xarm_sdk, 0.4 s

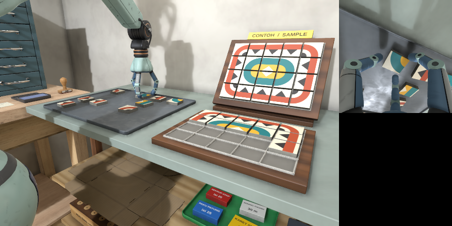R 605 120 27, 0 0 -100, -15 -99 0, 65, tips 0 -40 146, 35 20 147, -35 20 147. Base. Camera -68 -480 229, 78 54 -31, 56 -83 -1
arm.set_servo_cartesian([604.9, 120.3, 27.0, -179.8, -0.1, -8.5])
arm.set_gripper_position(387)
arm.move_thumb(0.0, -40.4, 146.3)
arm.move_index(35.1, 20.2, 146.5)
arm.move_middle(-35.0, 19.7, 146.5)
base.move(0.0, 0.0, 0.0)

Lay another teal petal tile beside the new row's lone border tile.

arm.set_servo_cartesian([605.0, 120.3, 17.1, -179.8, -0.1, -8.4])
arm.set_gripper_position(224)
arm.move_thumb(0.0, -26.1, 146.4)
arm.move_index(27.8, 16.1, 146.6)
arm.move_middle(-27.3, 15.7, 146.6)
base.move(-0.1, 0.0, 0.0)
